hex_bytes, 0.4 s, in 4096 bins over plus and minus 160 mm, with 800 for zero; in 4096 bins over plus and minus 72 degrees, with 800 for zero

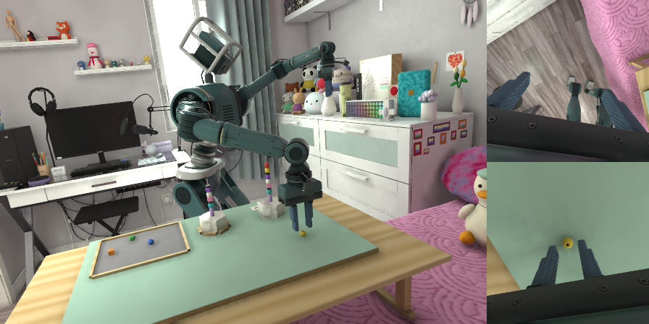R 121 377 747, 0 100 0, -94 0 -33, 31. L 413 62 1468, 0 100 0, -35 0 -94, 110. Base. Camera 1197, -3 24 97, 99 11 0

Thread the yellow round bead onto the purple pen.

809800922800800800B7E800800800800800800000800800800
